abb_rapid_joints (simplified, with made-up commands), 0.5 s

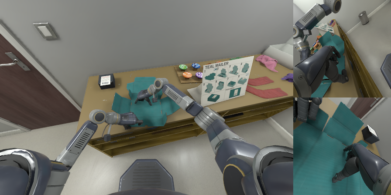R joints 15 55 -66 61 75 -65 -49, 538 22 812, 0 0 -100, 15 99 0, 72, tips 15 -13 123, 15 106 123, 6 44 74, -10 40 66, -21 39 60. L joints 84 31 -103 110 71 -69 -55, 351 68 827, 5 -24 -97, -21 95 -24, 29, tips 16 -17 107, 16 -78 107, 6 -44 74, -10 -40 66, -21 -39 60. Torso joints 561. Base. Head -1 51. Camera 105 -1 1417, 63 -1 -78, -1 -100 0
T_ROB_R: MoveAbsJ [14.6,55.0,-65.7,60.8,75.1,-64.6,-49.1], v10, fine, tool0;
T_ROB_R: g_MoveTo 72.5;
T_ROB_R: Set_thumb [15.3,-12.6,122.8];
T_ROB_R: Set_index [15.4,106.3,123.4];
T_ROB_R: Set_middle [6.1,43.5,74.4];
T_ROB_R: Set_ring [-10.0,40.1,66.4];
T_ROB_R: Set_little [-21.3,39.1,59.9];
T_ROB_L: MoveAbsJ [84.3,31.0,-102.6,110.1,71.2,-68.6,-54.8], v10, fine, tool0;
T_ROB_L: g_MoveTo 28.9;
T_ROB_L: Set_thumb [16.1,-16.7,106.6];
T_ROB_L: Set_index [16.0,-77.6,107.3];
T_ROB_L: Set_middle [6.0,-43.7,74.2];
T_ROB_L: Set_ring [-9.8,-39.7,66.1];
T_ROB_L: Set_little [-20.9,-39.4,60.0];
Set_torso [560.6];
Set_base [0.0,0.0,0.0];
Set_head [-0.5,50.9];

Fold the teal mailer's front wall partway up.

T_ROB_R: MoveAbsJ [13.7,54.8,-66.4,59.1,74.6,-64.2,-49.0], v20, fine, tool0;
T_ROB_R: g_MoveTo 71.5;
T_ROB_R: Set_thumb [15.6,-10.2,123.6];
T_ROB_R: Set_index [15.1,107.9,123.2];
T_ROB_R: Set_middle [6.1,43.5,73.7];
T_ROB_R: Set_ring [-10.1,40.2,65.5];
T_ROB_R: Set_little [-21.0,39.0,59.1];
T_ROB_L: MoveAbsJ [77.8,31.4,-96.0,107.3,72.4,-69.4,-54.5], v60, fine, tool0;
T_ROB_L: g_MoveTo 28.4;
T_ROB_L: Set_thumb [16.1,-16.3,106.4];
T_ROB_L: Set_index [16.0,-77.7,107.3];
T_ROB_L: Set_middle [6.0,-43.7,74.7];
T_ROB_L: Set_ring [-9.9,-39.7,65.2];
T_ROB_L: Set_little [-21.2,-39.0,59.6];
Set_torso [559.8];
Set_base [-0.1,0.2,0.0];
